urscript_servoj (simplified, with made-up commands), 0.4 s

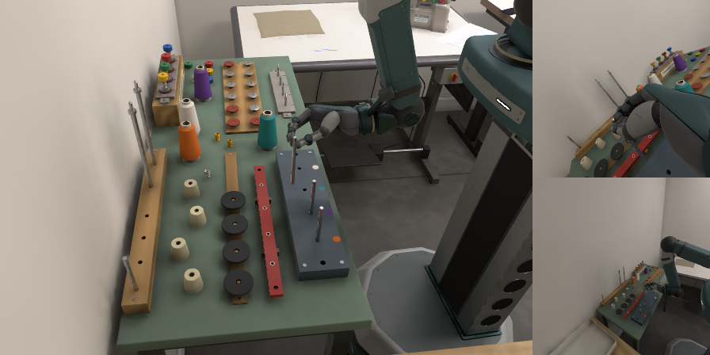R joints 1 62 140 -102 82, 511 28 1009, 78 58 -22, 60 -80 0, 3, tips 16 38 124, 21 56 123, 5 54 121. Torso joints 772. Base. Camera 669 683 1513, -11 -74 -67, -99 14 0
servoj([0.0174, 1.0759, 2.4458, -1.7737, 1.4344])
rq_move(247)
set_thumb([0.016, 0.038, 0.124])
set_index([0.021, 0.056, 0.123])
set_middle([0.005, 0.054, 0.121])
set_torso([0.772])
set_base([0.000, 0.000, 0.0000])

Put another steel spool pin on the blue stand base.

servoj([0.0499, 1.2208, 2.4443, -1.9165, 1.4312])
rq_move(255)
set_thumb([0.016, 0.045, 0.122])
set_index([0.021, 0.052, 0.122])
set_middle([0.005, 0.051, 0.119])
